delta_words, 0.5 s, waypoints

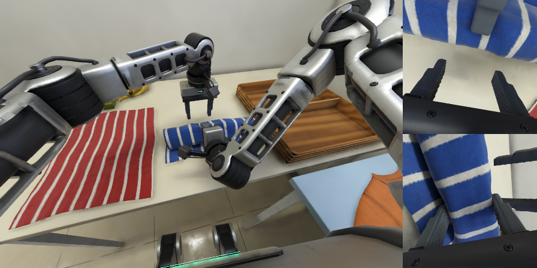R 12 346 302, -21 47 86, -11 -88 46, 59. L -9 320 382, -1 100 0, -97 -1 -24, 66. Base. Head -9 49. Camera 390, 0 75 66, 100 0 0

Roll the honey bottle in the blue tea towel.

R down 1 away 1 tipaway 0 close 10 L right 4 down 24 near 15 tipaway 0 B500500500
